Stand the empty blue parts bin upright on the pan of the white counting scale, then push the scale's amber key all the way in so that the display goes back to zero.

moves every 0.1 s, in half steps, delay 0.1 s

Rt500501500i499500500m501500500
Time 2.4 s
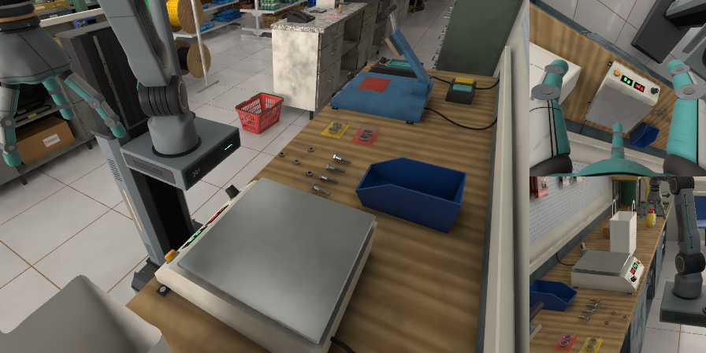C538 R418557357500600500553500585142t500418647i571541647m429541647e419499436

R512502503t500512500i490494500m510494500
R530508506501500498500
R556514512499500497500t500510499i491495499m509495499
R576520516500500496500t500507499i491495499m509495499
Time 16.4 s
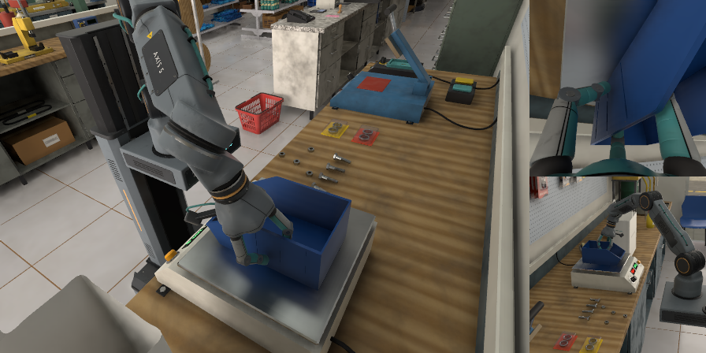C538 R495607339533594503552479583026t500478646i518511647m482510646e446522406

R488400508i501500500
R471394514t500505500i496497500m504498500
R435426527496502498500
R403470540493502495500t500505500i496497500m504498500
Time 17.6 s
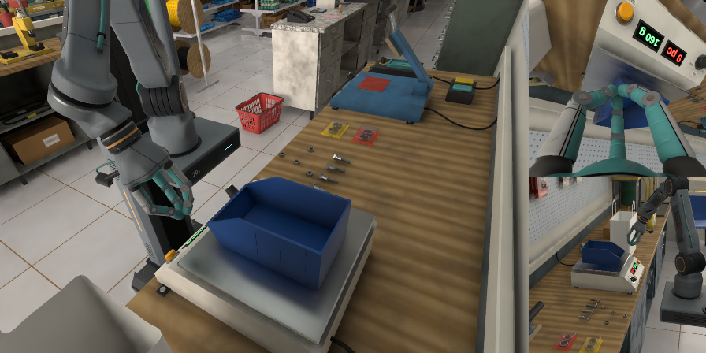C538 R452600356543589486552488584001t500492647i507504648m492504647e422501430

R379548547482502492500t500505498i493496496m506497497
R393564538482502492500
R431584519482502491500
R474598500482500491500
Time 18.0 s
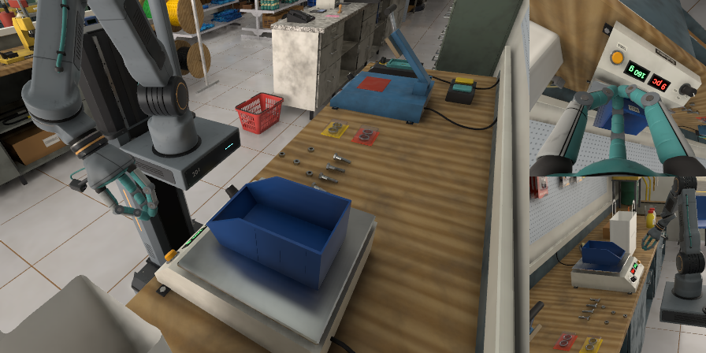C538 R431610363549583474553495585000t500493647i506504647m493504647e411501432

R508594486483500493500
R525578480487500495500
R527554483
R522536488
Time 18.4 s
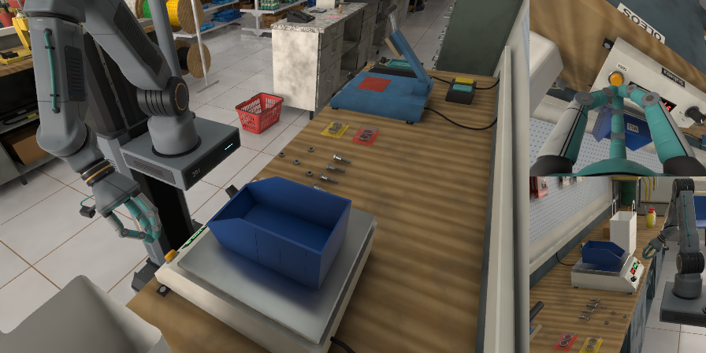C538 R433624361552579469553499585000t500493647i506504647m493504647e408506422

hold
Rt500504498
R503500499
Rt500503498
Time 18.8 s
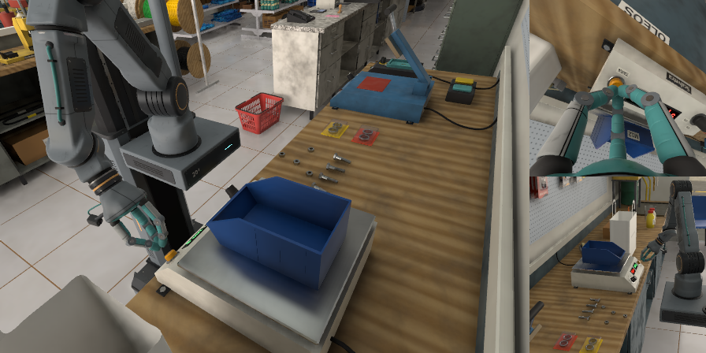C538 R435627360552579468553499585000t500493647i506504647m493504647e409509417

hold
hold
Ri494497497
Rm506497497
R504500502
R504500500
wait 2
R500498500
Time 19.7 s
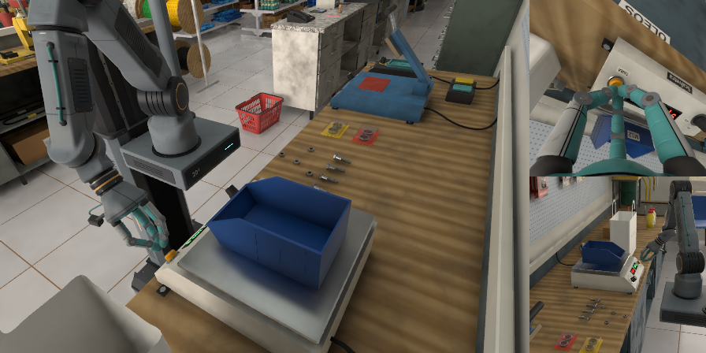C538 R435627359552579468553500585000t500493647i506504647m493504647e409509417

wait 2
R502500501
R504504500
R507508499
R510508498
R510508498
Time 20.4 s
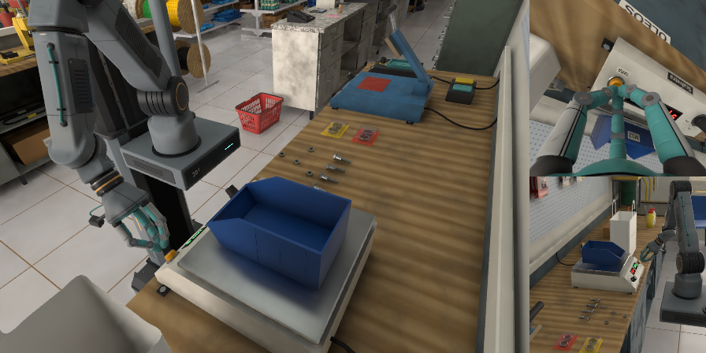C538 R436628359552579468553499585000t500493647i506504647m493504647e409509417

R510508498
R510510498
R509510495
R509508495t500503498
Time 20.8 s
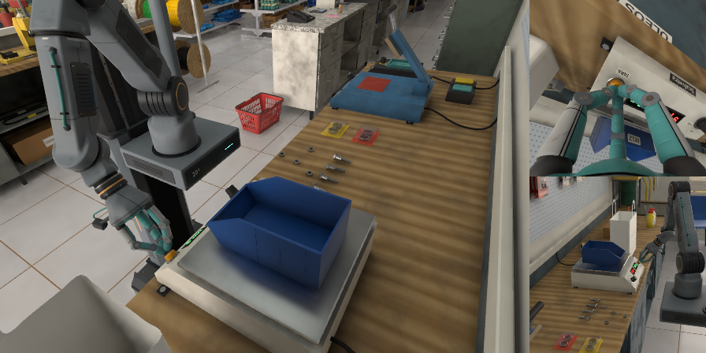C538 R437629359552579468553499585000t500493647i506504647m493504647e410510415

R508506497
R508506497
R506506496m505497497
R506506496
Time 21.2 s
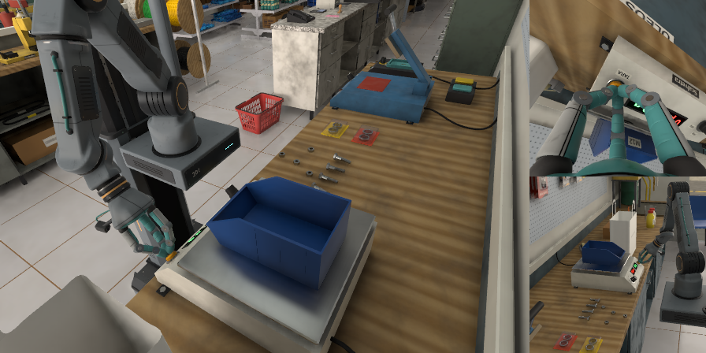C538 R438631358552579468553499585000t500492647i506504647m494504647e411511414

R506506496
R509508495t500513493i483490488m516490489
R500500500t500522486i472484476m527484478
Rt500526481i467481469m531481471
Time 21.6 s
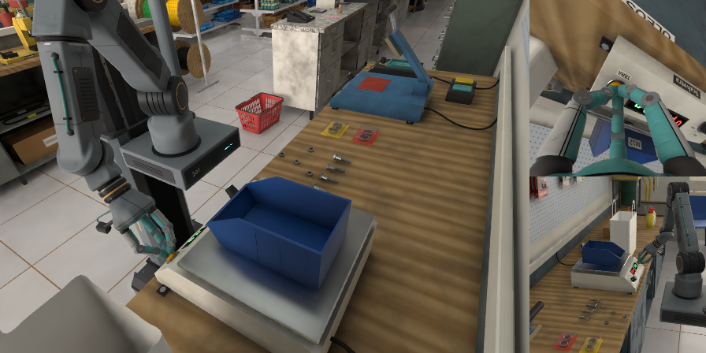C538 R439631358552579468553500585000t500493646i506503647m494504646e411512413

Rt500526482
Ri467481470m531482472
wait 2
R496492505
R487480510t500525483i468482471m530483473
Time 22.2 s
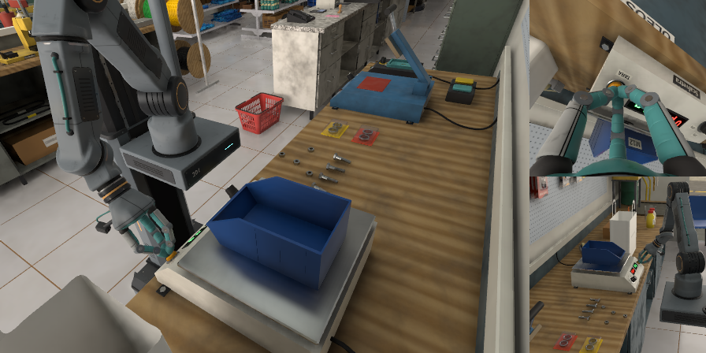C538 R438631358552579468553500585000t500494646i505503646m495503646e411511414

R475464518t500504499i486492491m513493492
R467448523t500462509i529517507m469517508
R461430525t500429502i556533504m442534504
R461416525t500439500i562536499m443533502
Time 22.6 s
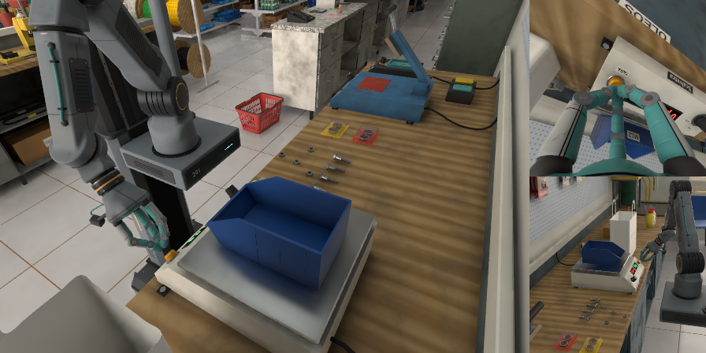C538 R435626360552579468553500585004t500487649i508504648m492504647e409508418

R467414523t500459492i543525493m458524493
R475424518500500500500t500482494
R484440513t500491497
R490456509
